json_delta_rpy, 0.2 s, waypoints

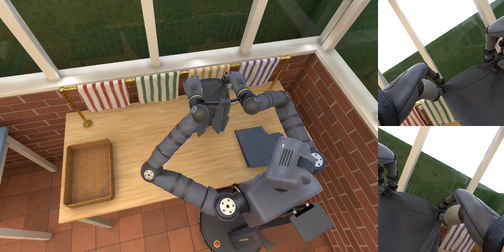R 554 -26 506, 69 4 -73, 71 -27 65, 0, tips 15 37 125, 22 51 126, 9 53 128, -13 47 122, -28 49 109. L 587 113 511, 61 -28 -74, -74 12 -66, 0, tips 15 -38 124, 21 -50 126, 9 -53 127, -13 -47 122, -28 -49 109. Base. Camera 15 445 1273, 43 -24 -87, -43 -90 3

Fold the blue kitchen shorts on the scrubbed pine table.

{"right": {"position": {"x": 0.5, "y": 0.9, "z": -1.8}, "rotation": {"roll": 3.9, "pitch": -1.3, "yaw": 0.0}, "thumb": {"thumb_x": 4.5, "thumb_y": 37.0, "thumb_z": -19.0}, "index": {"index_x": -4.5, "index_y": -23.6, "index_z": -11.9}, "middle": {"middle_x": -4.7, "middle_y": -14.1, "middle_z": -8.1}, "ring": {"ring_x": 0.1, "ring_y": 0.5, "ring_z": -0.1}, "little": {"little_x": 0.1, "little_y": 0.8, "little_z": 0.0}}, "left": {"position": {"x": -0.6, "y": -0.8, "z": 7.7}, "rotation": {"roll": 3.5, "pitch": -1.0, "yaw": 0.0}, "thumb": {"thumb_x": 5.2, "thumb_y": -33.5, "thumb_z": -17.8}, "index": {"index_x": -2.9, "index_y": 21.8, "index_z": -11.2}, "middle": {"middle_x": -3.6, "middle_y": 13.8, "middle_z": -7.6}, "little": {"little_x": 0.1, "little_y": 0.0, "little_z": 0.0}}}
